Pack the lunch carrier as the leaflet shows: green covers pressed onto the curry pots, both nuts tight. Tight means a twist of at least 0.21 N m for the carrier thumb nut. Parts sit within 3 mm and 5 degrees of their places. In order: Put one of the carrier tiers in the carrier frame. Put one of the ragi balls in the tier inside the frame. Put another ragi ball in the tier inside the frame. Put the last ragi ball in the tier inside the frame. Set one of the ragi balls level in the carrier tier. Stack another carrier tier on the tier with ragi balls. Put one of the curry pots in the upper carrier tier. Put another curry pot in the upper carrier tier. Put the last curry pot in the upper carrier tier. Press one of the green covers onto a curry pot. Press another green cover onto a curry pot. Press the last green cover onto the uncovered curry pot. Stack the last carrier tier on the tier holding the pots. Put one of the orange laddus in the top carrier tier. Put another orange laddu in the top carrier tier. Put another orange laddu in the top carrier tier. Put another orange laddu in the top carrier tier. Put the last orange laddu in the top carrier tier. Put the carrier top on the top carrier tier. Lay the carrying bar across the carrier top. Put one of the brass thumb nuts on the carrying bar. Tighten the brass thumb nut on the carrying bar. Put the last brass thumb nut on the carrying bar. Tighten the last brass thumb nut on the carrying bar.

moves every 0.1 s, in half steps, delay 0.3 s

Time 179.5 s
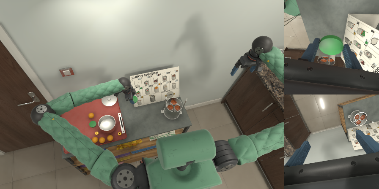C559 R648730426500600500402500479110e732734352 L496828437527596500499500600057e376748367

L614498502500528500500e593512588
L613496504502528500500e594508582
L613498504502528498500e602512579
L613498504500528498500e604516574
L614494502500528498500e607516568
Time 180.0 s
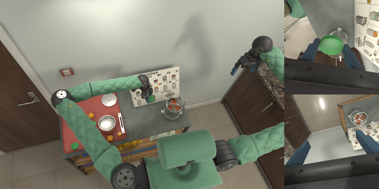C559 R648730426500600500402500479110e732733352 L524828438526596493522501598057e397748390

L614500500500528500500e611522565
L616496503502528500500e615516559
L613498504502528498500e617516556
L607508503500526498500e617528548
L593516504500522498500e606530539
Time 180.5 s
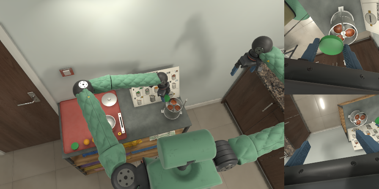C559 R648730426500600500402500479110e732733352 L557828440524596486548501588057e422750407

L569544500500518500500e586540529
L541566500502512500500
L516590499
L504596499e526570503
L498592498500500498500e526558503
